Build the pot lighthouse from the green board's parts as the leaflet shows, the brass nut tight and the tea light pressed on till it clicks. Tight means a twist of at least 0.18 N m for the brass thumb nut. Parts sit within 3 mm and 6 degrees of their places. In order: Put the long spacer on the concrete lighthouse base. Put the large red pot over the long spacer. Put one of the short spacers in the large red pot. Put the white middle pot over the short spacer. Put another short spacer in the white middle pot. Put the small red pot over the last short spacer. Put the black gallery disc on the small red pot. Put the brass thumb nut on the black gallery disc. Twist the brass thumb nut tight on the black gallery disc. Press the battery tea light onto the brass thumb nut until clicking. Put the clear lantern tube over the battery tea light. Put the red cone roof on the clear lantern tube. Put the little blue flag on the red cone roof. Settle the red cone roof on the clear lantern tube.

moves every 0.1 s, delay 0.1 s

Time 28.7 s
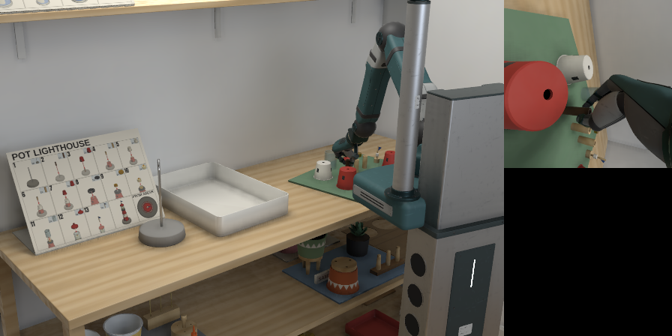C519 R589692808535583544422500562005t515532624i516560625m506544566e606568732

R500488500m500500497
R500482500
R498476498
R491468493500498500500
R482466485500496500500
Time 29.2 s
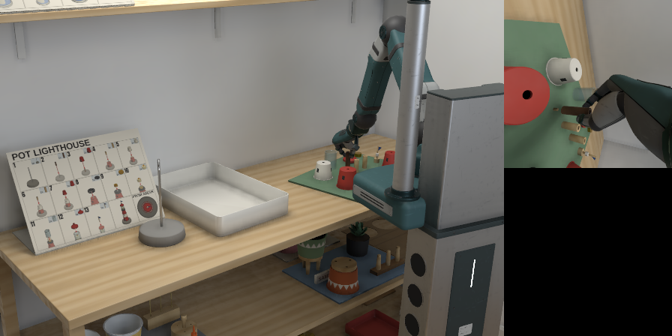C519 R588681807534583544421500561005t516532624i516560625m506544563e607560724

R472473476500493500500
R464482469500491500500
R461486467500490500500
R460486466500489500500
R459486466500489500500
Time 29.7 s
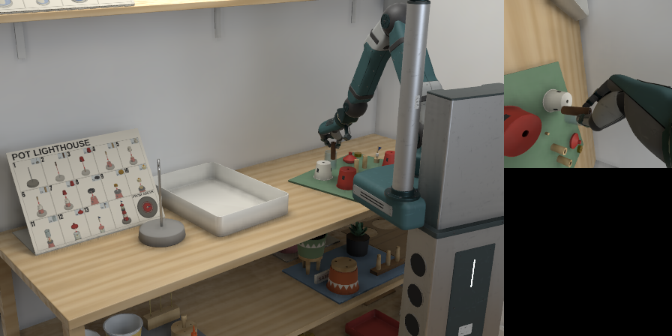C519 R569670792526583550412500547005t516532624i516560625m506544563e604551710

R459486466499489500500
R458487465499488500500
R458487465500488500500
R458487465500488500500
R458486465499488501500
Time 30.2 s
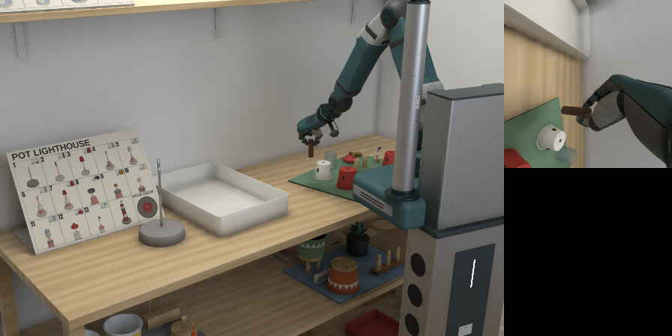C519 R547662774515582555403500526005t516532624i516560625m506544563e601547698

R458486465499489501500
R458487464499488500500
R458486464500488500500
R458486465500488501500
R457486465500489501500
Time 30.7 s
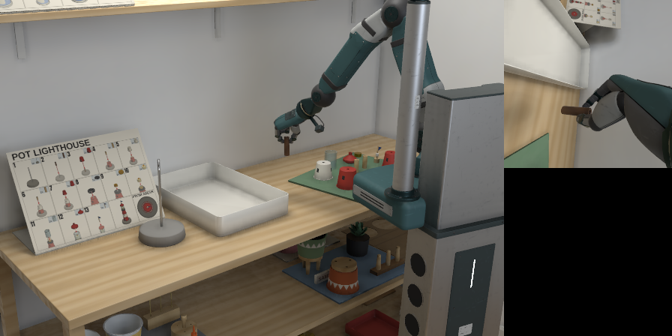C519 R525654756503583556400500505005t516532624i516560625m506544563e600545690

R457486464499489500500
R458486464499489500500
R458487464500489500500
R458487464500489501500
R458486464500490501500
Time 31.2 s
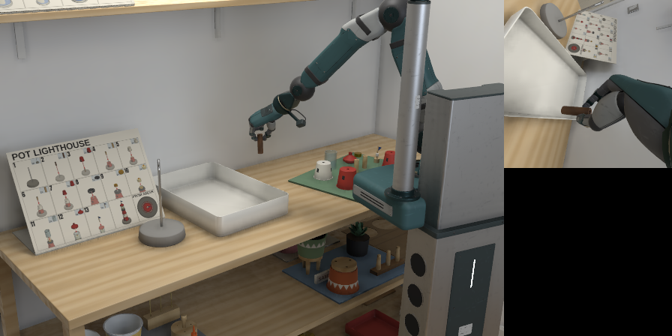C519 R502647738491583556401500484005t516532624i516560625m506544563e595545685

R459486464499490500500
R459487464499491500500
R459486464500491501500
R459486464500491501500
R460486464500491500500
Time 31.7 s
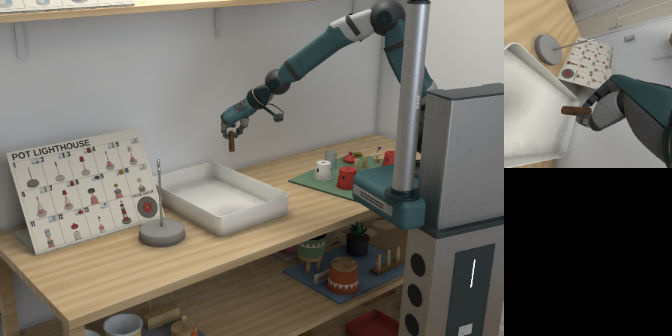C519 R480639720482583553405500467005t516532624i516560625m506544563e588548682

R460486465500492500500
R460486465500493501500
R460486464500493501500
R460486465500493501500
R462487467500494501500
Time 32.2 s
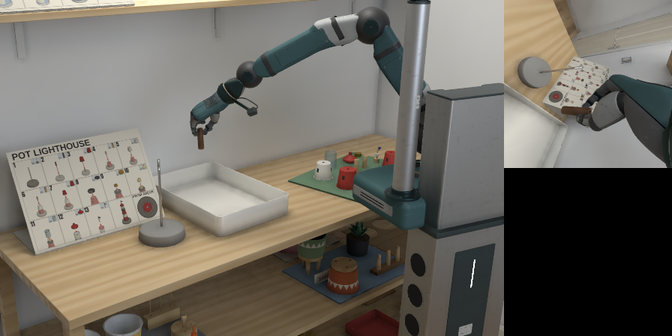C519 R458631702475583550411500454005t516532624i516560625m506544563e576553679

R467489470500495500500
R473491475500496500500
R481493482500497501500
R489495489500498501500
R495497494
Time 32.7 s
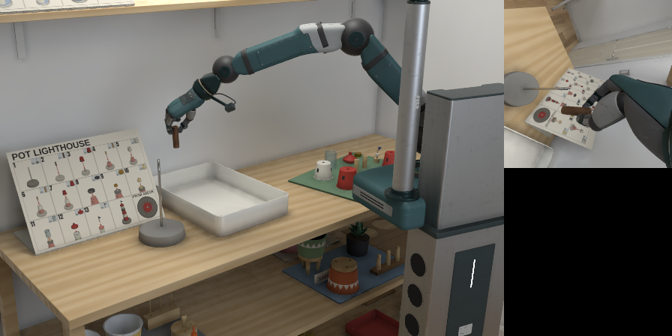C519 R444627691471583548415500448005t516532624i516560625m506544563e568559676

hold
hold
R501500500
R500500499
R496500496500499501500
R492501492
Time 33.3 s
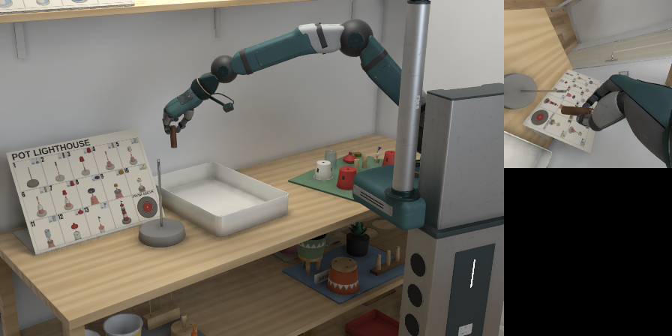C519 R443627689470583547415499447005t516532624i516560625m506544563e567560675

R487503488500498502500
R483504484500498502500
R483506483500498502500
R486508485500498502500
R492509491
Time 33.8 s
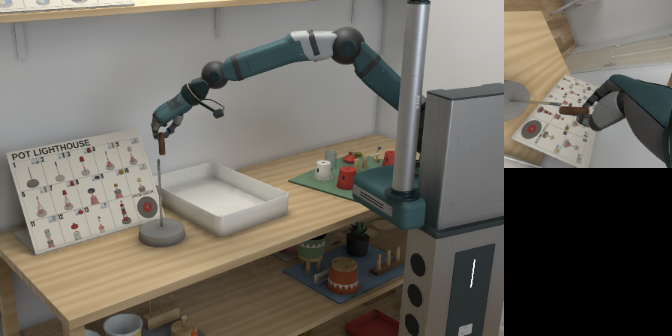C519 R435630682466582546417497444005t515532624i516560625m506544563e561565673

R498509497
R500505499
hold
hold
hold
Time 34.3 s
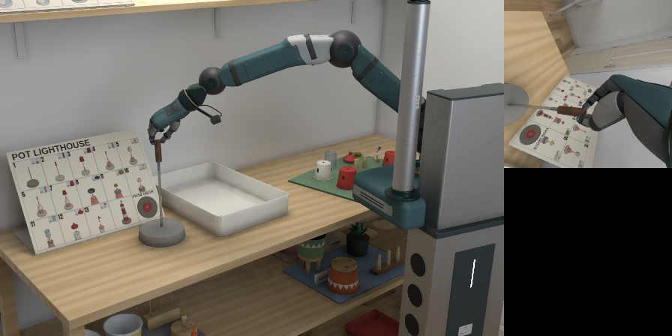C519 R434632681465582546417496444001t516534623i516557624m506544563e560566673

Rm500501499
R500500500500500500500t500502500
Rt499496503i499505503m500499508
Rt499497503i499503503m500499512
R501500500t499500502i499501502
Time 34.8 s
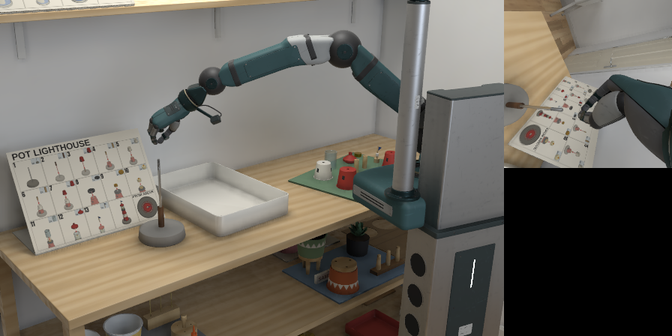C519 R434632681465582546417496444000t515537624i516556625m506543569e560567673

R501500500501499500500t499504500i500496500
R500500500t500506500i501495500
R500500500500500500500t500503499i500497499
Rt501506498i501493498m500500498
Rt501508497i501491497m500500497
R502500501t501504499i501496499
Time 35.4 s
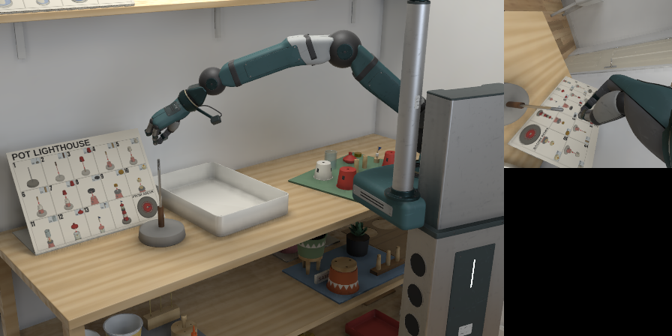C519 R434632681465582546418497443000t515540624i516552625m506544574e560566673

R508502505500501500500t500491501i499510501m500500499
R516504510500502500500t500474502i498526502m500500502
R524506516500503500500t500468501i498536500
R531508521500504499500t500471499i499528499
R538510525500505499500i500516498
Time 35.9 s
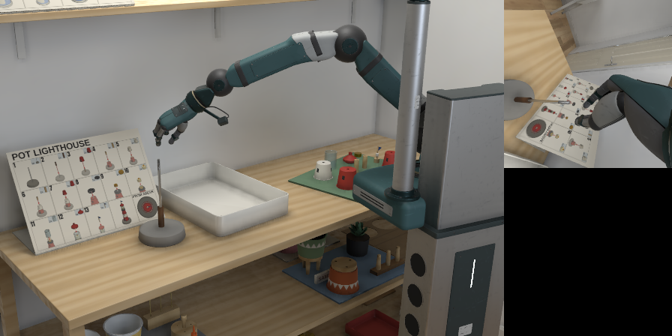C519 R442635686466582547416496446030t515516626i515579627m506544574e567560675

R542511528500505499500
R544512529500506499500
R544512530500506499500i500501500
R543512530500507499500
R543512531499507499500
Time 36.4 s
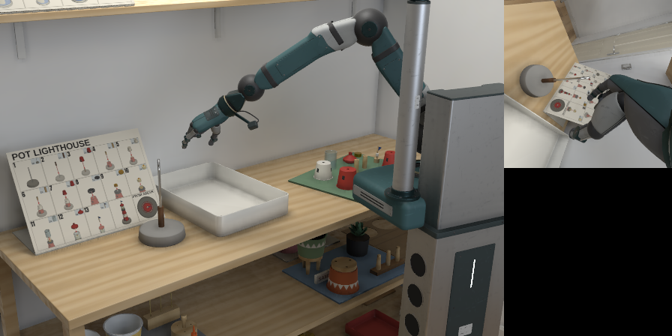C519 R466641701472582550411497455047t515504624i515589625m506544574e581551678

R544512531499508499500
R544512531500508498500
R544512531500508498500
R544512531500508499500
R544512531500509499500
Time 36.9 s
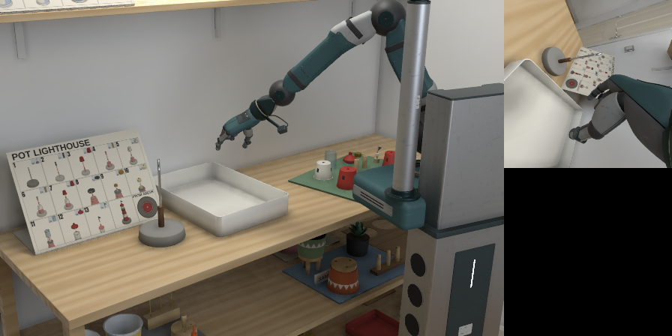C519 R490648716480583552405497468047t515504624i515589625m506544574e592545681

R543511532500510499500
R543511532500510499500
R544512532500510499500
R545512532500511499500
R544512532500512499500
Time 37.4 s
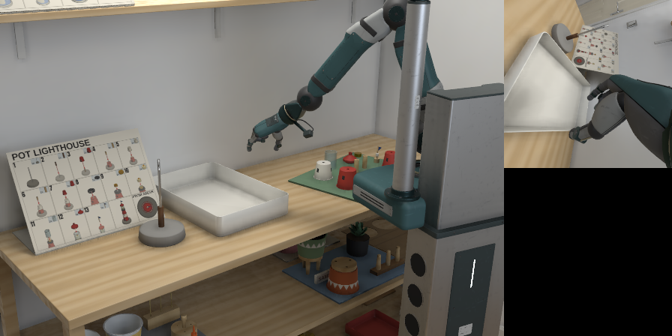C519 R514654732491583554401498486047t515504624i515589625m506544574e600543683

R544512532500512499500
R545512532500512499500
R545512532500513499500
R545512532500513499500
R545512533500514499500
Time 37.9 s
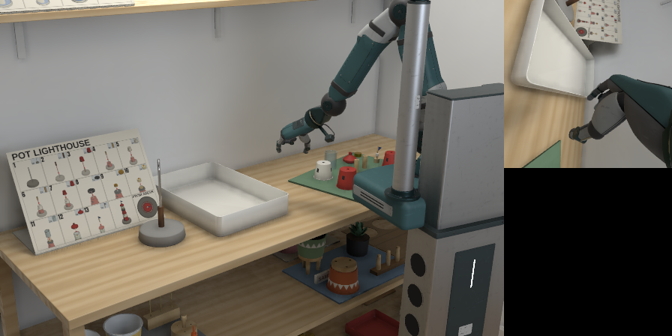C519 R538661747504584554400499509047t515504624i515589625m506544574e605543687

R545512533500514499500
R545511533500514499500
R546512532500514499500
R546512532500514500500
R545513533500514500500
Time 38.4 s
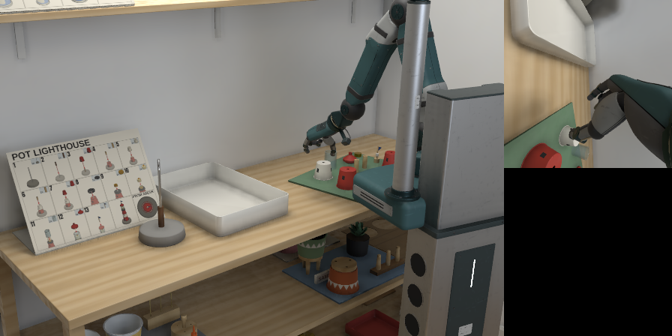C519 R562667763518585550406499534047t515504624i515589625m506544574e607544695

R544516533500514499500
R538521529500512499500
R527526522500508500500
R516527516500505500500
R509521511
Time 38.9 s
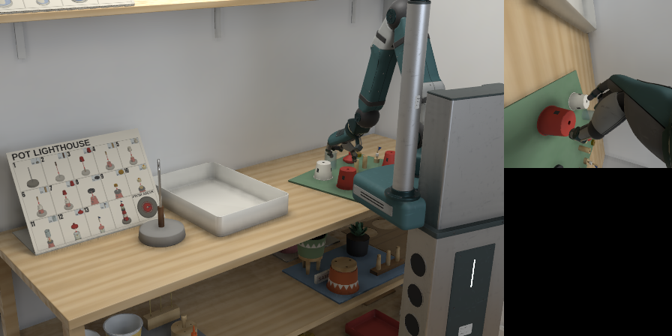C519 R581679776527585545415500553047t515504624i515589625m506544574e606551711

R505513506501501500500
R503506502
R501501501500500500500
hold
R500500500
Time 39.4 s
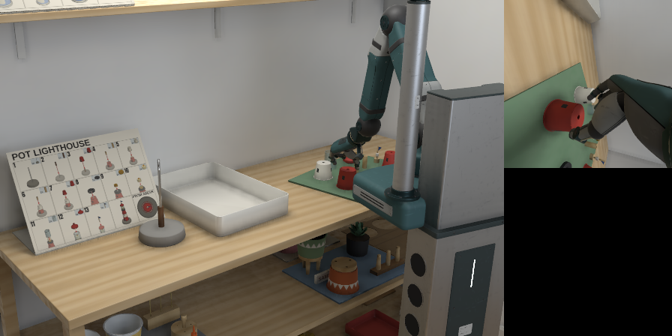C519 R583684778529585545416500554047t515504624i515589625m506544574e605554715

R501502501
R502507503500501500500
R504512505
R505515506500502500500
R505515507
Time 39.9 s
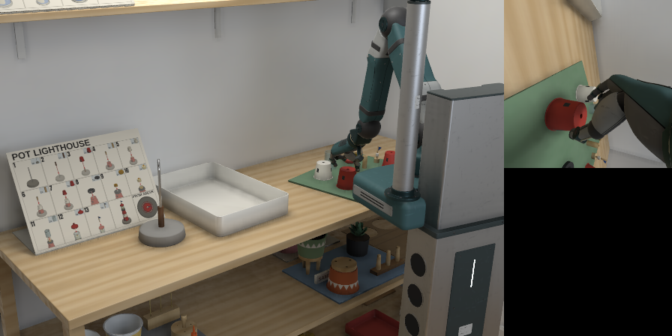C519 R584687779529585544417500555047t515504624i515589625m506544574e604557720

R504512506500501500500
R503508504500501500500
R501504502
R500501500
hold
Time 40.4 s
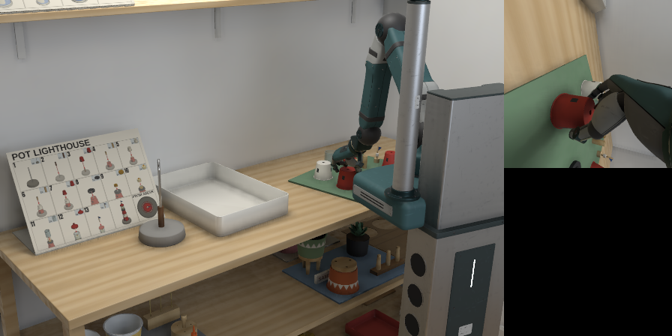C519 R585692782530585544418500557047t515504624i515589625m506544574e603560723

Rt500506500i500496500
hold
Ri500496500
Rt500505500i500496500
Rt500504500i500495500
Rt500499500i501500500
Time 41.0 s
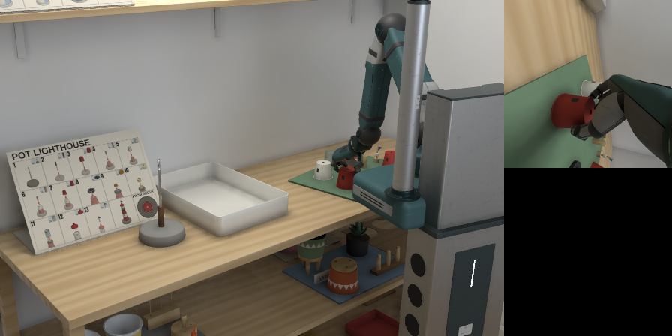C519 R585692782530585544418500557039t515510624i515584625m506544574e603560723

Rt500502500i500497500m500500499
Rt500503500m500500498
Ri500497500m500500497
Rt500504500m500500497
hold
Ri500497500m500500498
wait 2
R500495500
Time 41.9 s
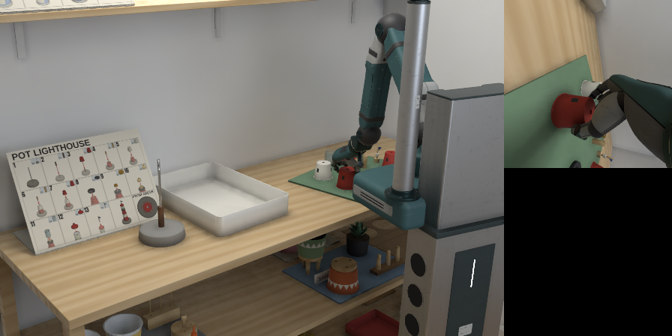C519 R585692782530585544418500557038t515511624i515584625m506544569e603560723

R500489500
R500482500
R500475500
R498466499500499500500
R494458496500498500500
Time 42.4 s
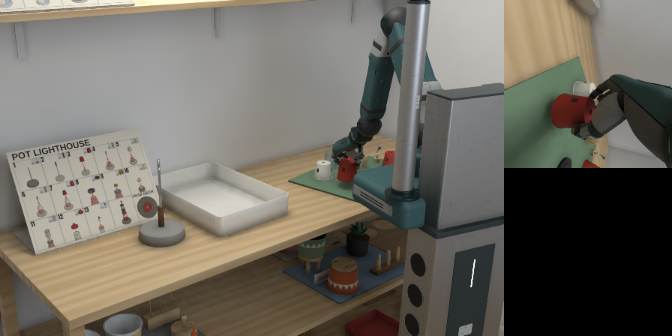C519 R585680781530585544417500556038t515511624i515584625m506544569e607552713

R484459489500495500500
R473464482500492500500
R465473477500490500500
R459480473500488500500
R456484472499487500500
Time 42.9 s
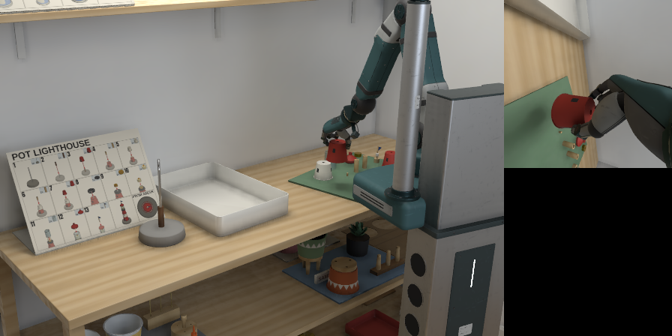C519 R570663772523584549410500543038t515511624i515584625m506544569e610543694

R455485471499487500500
R454486471500487500500
R454487470500487501500
R453488470500487501500
R453489469499487500500
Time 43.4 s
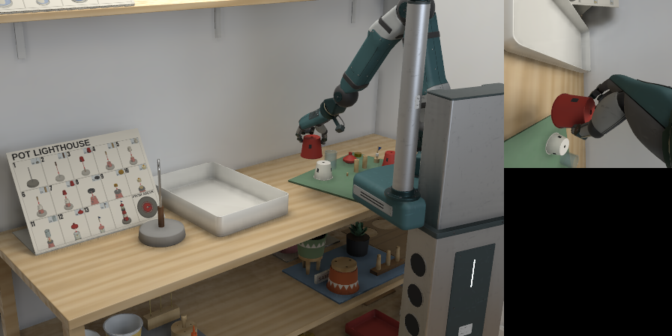C519 R546655757510584552402500520037t515511624i515584625m506544569e609542685

R453488469499487500500
R453488469500487501500
R454488469500488501500
R454488469499488500500
R453489469499489500500
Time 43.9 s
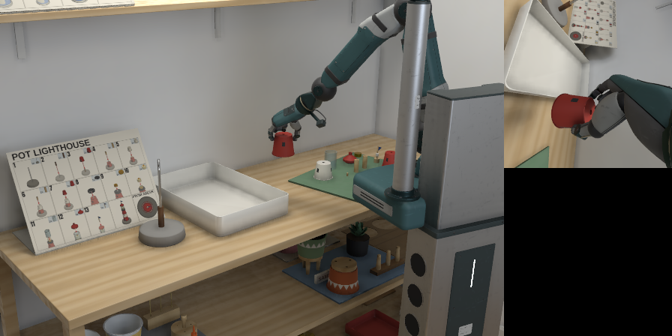C519 R522648742499585553400501497037t515511624i515584625m506544569e605542682

R453489469500489501500
R454488469500489501500
R454488469500490501500t501503500i500497500
R454489469499491500500
R454489469499491500500
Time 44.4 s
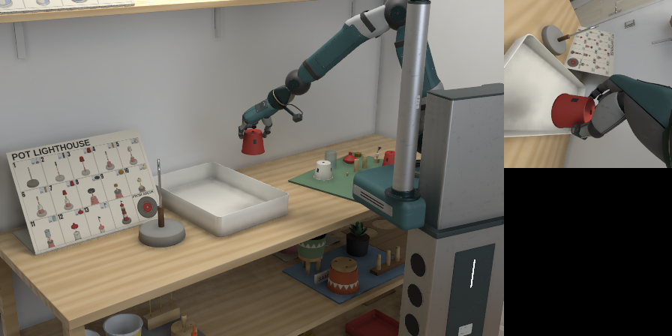C519 R497641727489585552402501478037t515511624i515583625m506544569e597544682

R455488469500491501500
R455488469500492501500
R455488469500492501500
R455488469500492501500
R455488470500493501500
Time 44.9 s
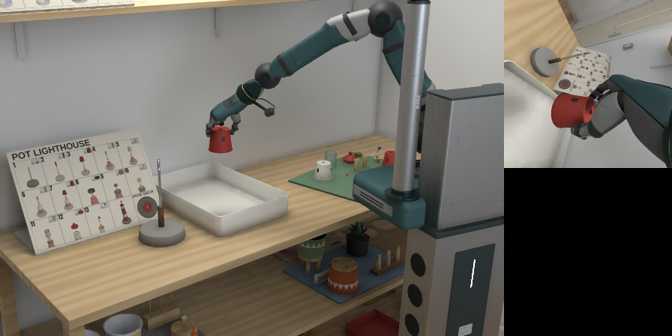C519 R472635712481585550407500464037t516511624i515583625m506544569e585549680

R456488470500493501500
R457488470500494500500
R458488471500494500500
R463490475500495501500
R469492479500496501500
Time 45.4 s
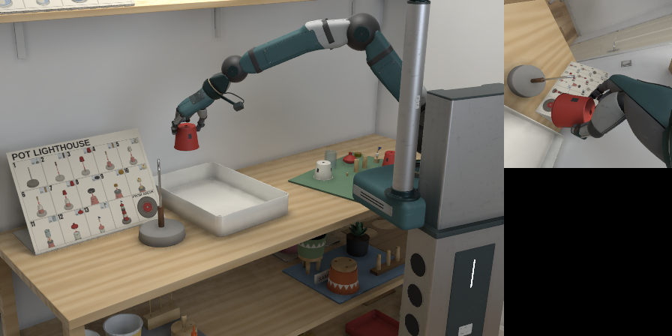C519 R449629697476585547412501453037t516511624i515583625m506544569e570558678

R478494485
R486496490500498501500
R494498494500499501500
hold
hold
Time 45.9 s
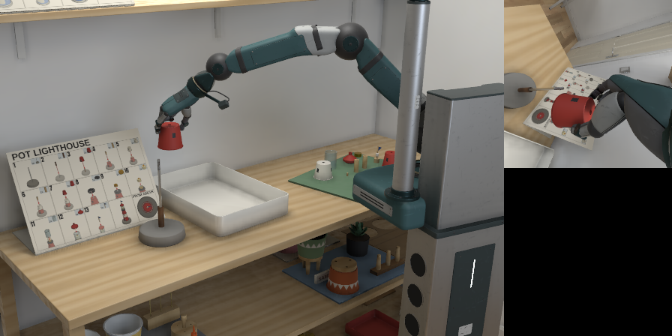C519 R442627692474585546413500451037t516511624i515583625m506544569e565562677

hold
R497500496
R494500490500498500500
R490502483500497500500
R487504478500497500500
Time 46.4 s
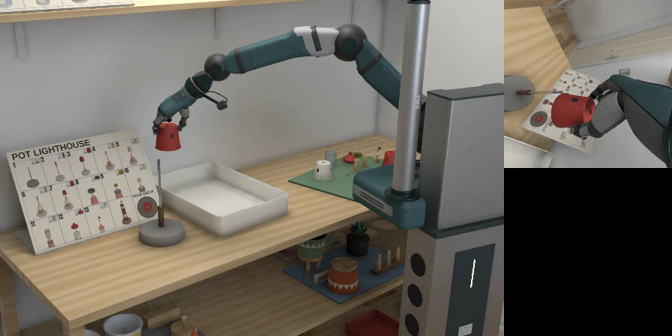C519 R439627688473585546414500449037t516511624i515583625m506544569e563564675

R487511479500497500500
R490519483500497501500
R494525490
R498528496
R500529499
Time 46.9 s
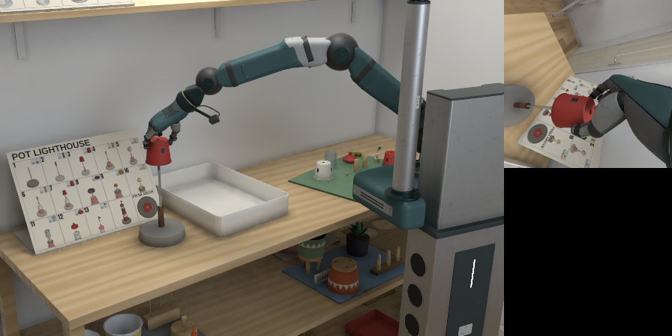C519 R434638681471585544416500446037t516511624i515583625m506544569e558569673

R501526500t499503500i501497500
R501519500
R500512500
R500506500
hold
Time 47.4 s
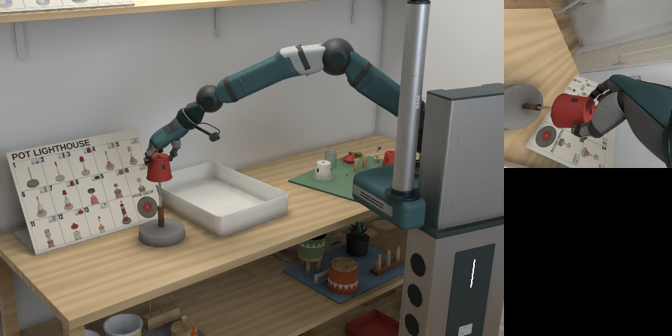C519 R434647681471585544416499446037t515511624i515583626m506544569e556572673

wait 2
R501500500
R501502499
R501503499
R500504500
R500505500
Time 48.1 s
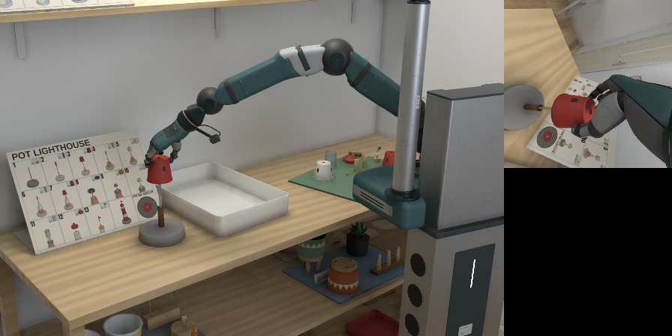C519 R435648681470585544416499446037t515511624i516583626m506544569e556572673

R501505500
R501504500
R500504500
Rt502503500i500497500
R500501500
